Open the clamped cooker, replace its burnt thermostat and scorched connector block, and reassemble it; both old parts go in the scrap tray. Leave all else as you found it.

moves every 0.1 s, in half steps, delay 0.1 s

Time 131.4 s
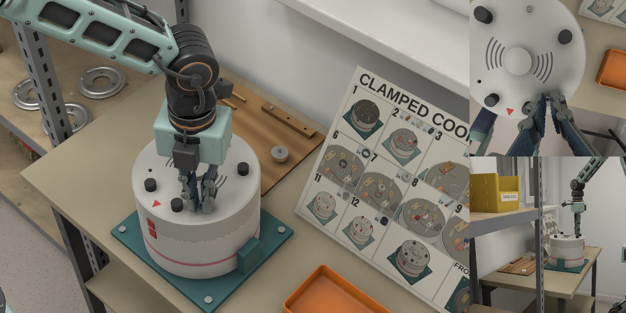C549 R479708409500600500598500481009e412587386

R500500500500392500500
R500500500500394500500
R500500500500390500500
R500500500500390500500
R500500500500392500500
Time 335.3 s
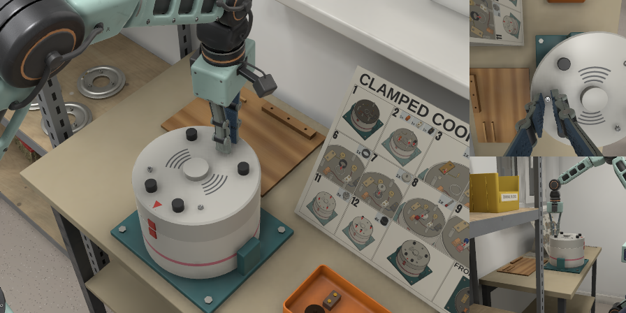C549 R489708441500600500462500407015e445598376

R500500500500482500500
R500502500500560500500
R501500498500596500500
R501500498500602500500
R501500498500604500500
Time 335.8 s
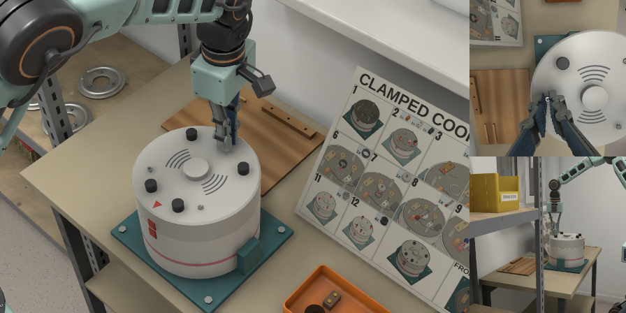C549 R489708441500600500442500419007e444598377

R500500500500602500500
R500500500500602500500
R500500500500600500500
R500500500500600500500
R500500500500604500500
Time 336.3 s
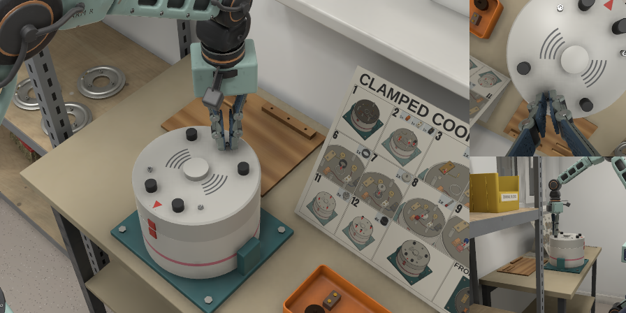C549 R489708441500600500400500502007e439596382

R500502500500602500500e489500513
R500502500500602500500
R501502498500602500500
R500502500500600500500
R501502498500604500500
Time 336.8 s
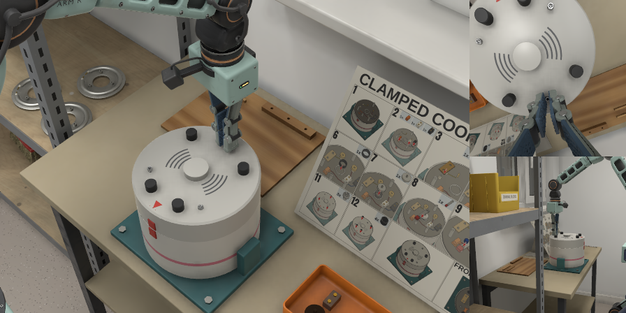C549 R489708441500600500446500584007e435595386

R501502498500602500500
R501502498500602500500
R501502498500600500500
R501502498500600500500
R501502498500602500500
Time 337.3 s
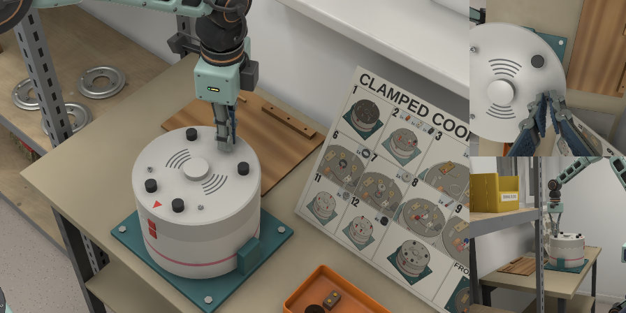C549 R489708441500600500539500592007e431595391

R501502498500602500500
R501502498500602500500
R501502498500604500500
R501502498500602500500
R501502498500602500500
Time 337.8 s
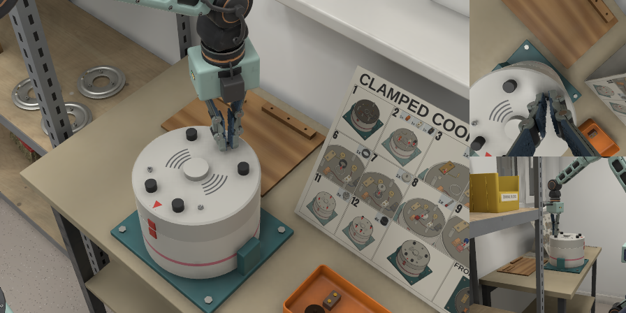C549 R489708441500600500598500519007e428595395

R501502498500600500500e492502512
R501502498500600500500
R501502498500596500500
R501502498498560499500
hold
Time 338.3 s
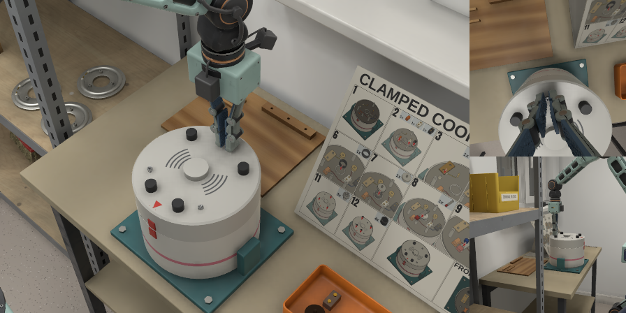C549 R489708441500600500576500435007e425596399

hold
R501502498500500500500
hold
R501502498500492500510
R501500498500454500507
R500500500499412502500
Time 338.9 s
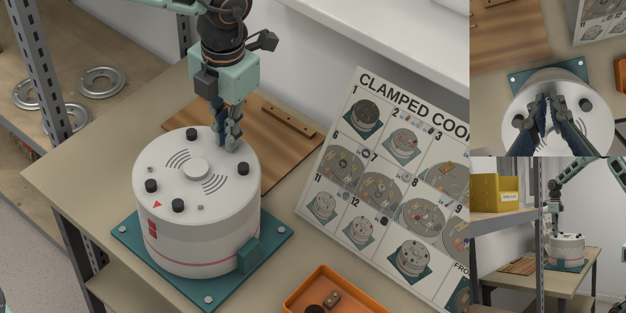C549 R490708441500600500578500437012e424596400

R499500502500394500500
R499500502500388500500
R499500502500392500500
R500500500500390500500
R500500500500390500500
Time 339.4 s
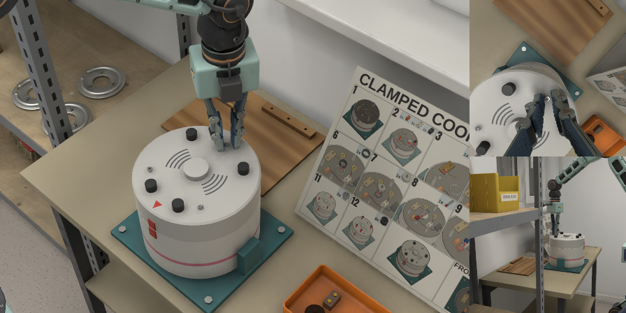C549 R490708441500600500595500532015e428596396

R500500500500392500500
R500500500500390500500
R500500500500392500500
R500500500500392500500
R500500500500392500500
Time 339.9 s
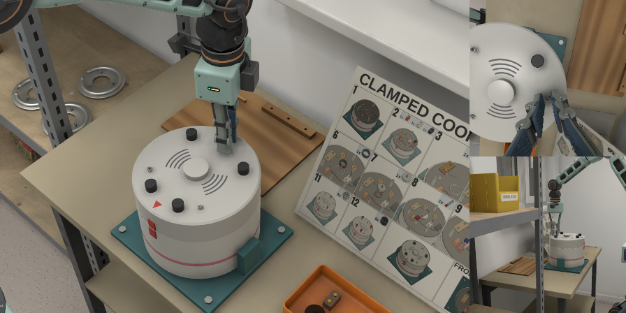C549 R489708441500600500520500598015e431595391

R500500500500392500500e520502479
R500500500500390500500
R501500498500392500500
R500500500500392500500
R500500500498390499500
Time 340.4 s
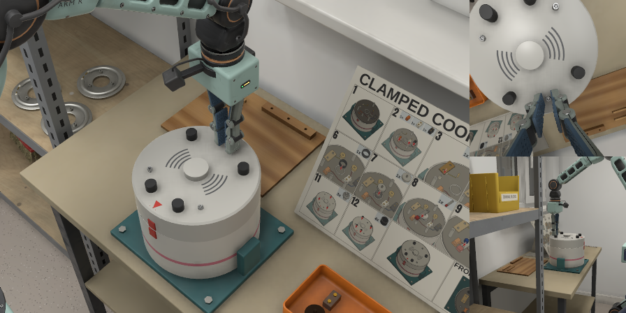C549 R489708441500600500426500567015e435595386

R500500500498392499500
R500500500500392500500
R502500501500394500500
R500500500500394500500
R500500500500392500500
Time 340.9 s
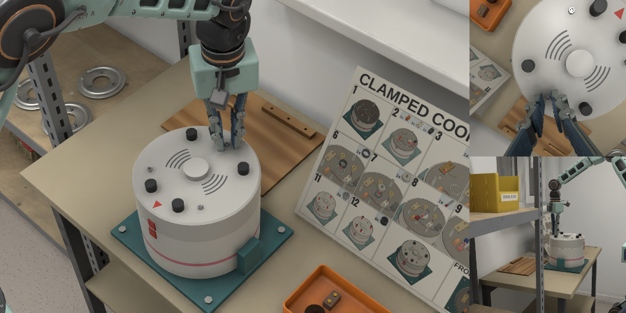C549 R489708441500600500404500471015e440596381

R501502498500392500500
R500502500500392500500e525512477
R500502500498392499500
R500502500498404499485
R500502500500480500500
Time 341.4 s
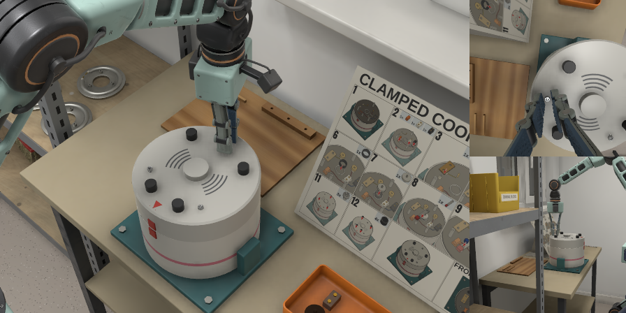C549 R489708441500600500476500403015e445599375

R500502500500562500500
R500500500500598500500
R500500500500602500500
R500500500500600500500
R500500500500604500500
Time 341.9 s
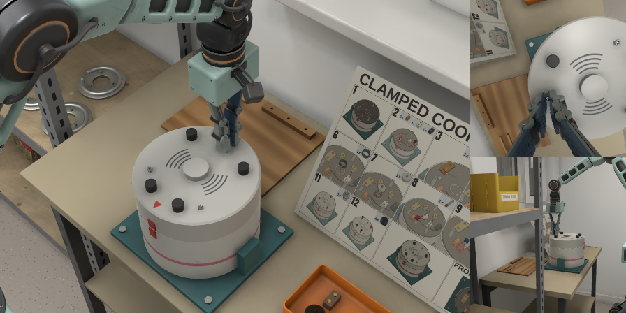C549 R489709441500600500424500435007e443598378

R500500500500604500500
R500500500500600500500
R500500500500600500500
R500500500500602500500
R500500500500602500500
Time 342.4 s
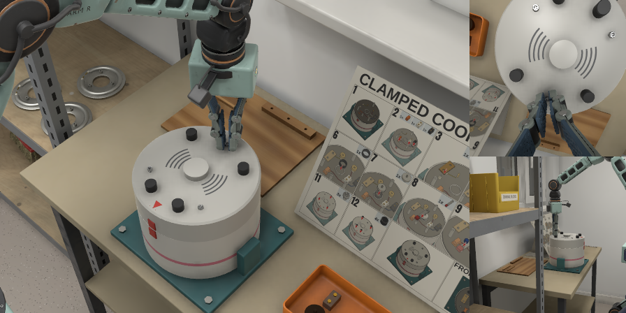C549 R489709441500600500404500526007e438596383

R500500500500602500500
R502500501500602500500
R502500501500602500500
R502500501500604500500
R500500500500602500500
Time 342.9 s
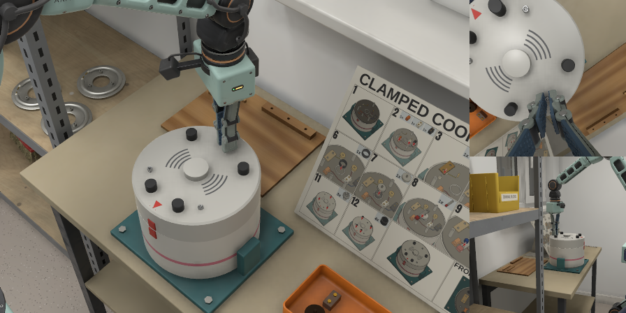C549 R489709441500600500468500595007e434596388

R501500498500600500500e490498509
R501500498500600500500
R501500498500600500500
R501500498498604499500
R501500498498602499500
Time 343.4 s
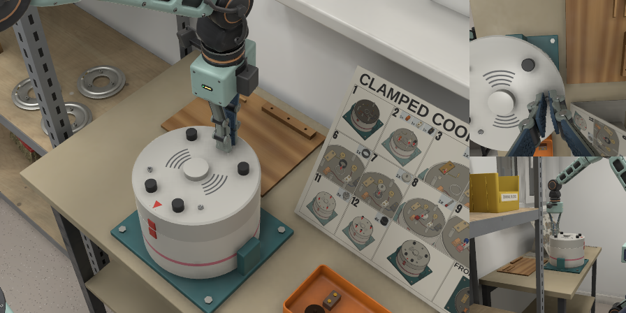C549 R489708441500600500560500580007e431595392

R501500498500600500500
R501500498500600500500
R501500498498602499500
R501500498498604499500
R501500498500602500500
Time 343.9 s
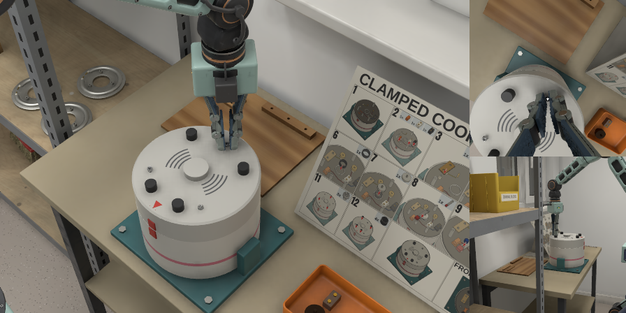C549 R489708441500600500600500496007e427596396

R501500498500600500500
R501500498500594500500
R501500498500560500500
R500500500500522500500
hold
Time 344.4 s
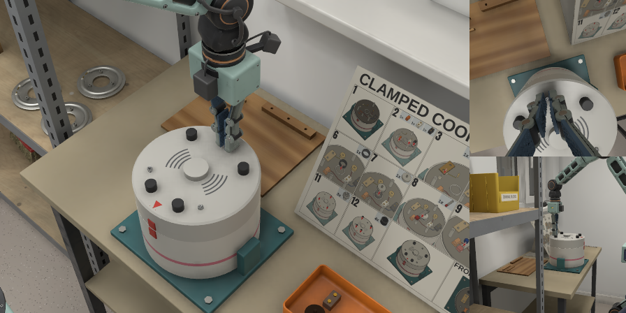C549 R490708441500600500570501429007e424596401

hold
R501500498498456499510
R501500498498412499507
R501500498500398500500
R497500501499398502500e519496477
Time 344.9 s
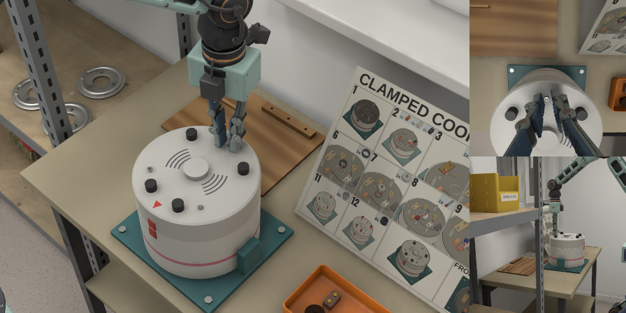C549 R490708441500600500593500464015e425596399

R497500501500398500500
R500500500500398500500
R498500499500396500500
R500500500500398500500
R500500500500398500500
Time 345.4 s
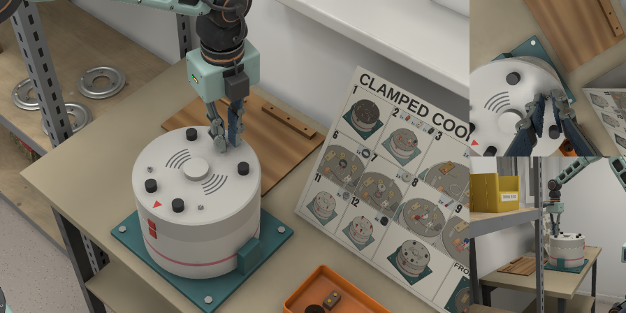C549 R489708441500600500582500557015e429595394

R500500500499398502500
R500500500499398502500
R502500501500400500500
R500500500500398500500
R500500500500396500500
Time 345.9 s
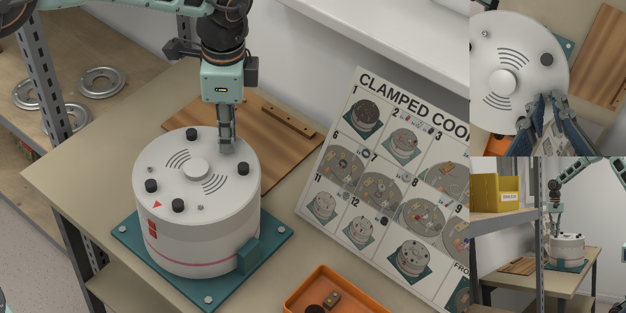C549 R489708441500600500499500600015e432595390

R500500500500398500500
R500500500500398500500
R500500500500396500500
R500500500500396500500
R500500500500398500500
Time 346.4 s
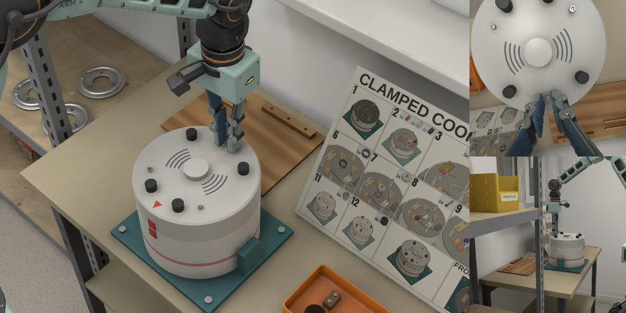C549 R490708441500600500416500555015e436595385

R500502500500396500500
R500502500498400499500e522506480
R501502498498398499500
R501502498500398500500
R500502500500410500485
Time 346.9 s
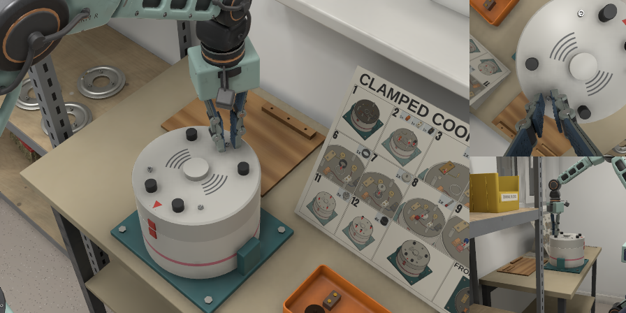C549 R490708441500600500408500461015e441597380

R500502500500486500500
R500502500500564500500
R500500500500598500500
R500500500500602500500
R500500500500602500500
